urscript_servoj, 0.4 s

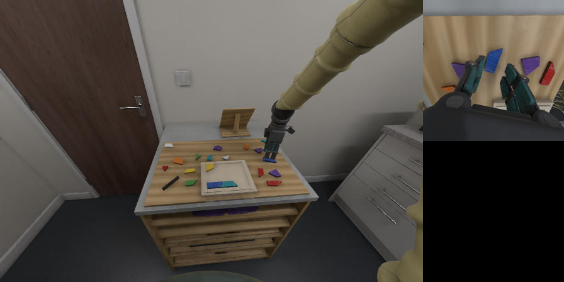R joints 150 5 -4 110 -4 -40 99, 692 -289 71, 0 0 -100, -98 20 0, 42. Torso joints 527. Base. Camera 138 1 532, 82 1 -58, 1 -100 0
servoj([2.6266, 0.0912, -0.0647, 1.9240, -0.0705, -0.7027, 1.7283])
rq_move(159)
set_torso([0.527])
set_base([0.000, 0.000, 0.0000])

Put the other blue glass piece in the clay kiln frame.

servoj([2.6113, 0.0924, -0.0802, 1.9170, -0.0693, -0.6948, 1.7301])
set_base([0.000, 0.000, -0.0001])
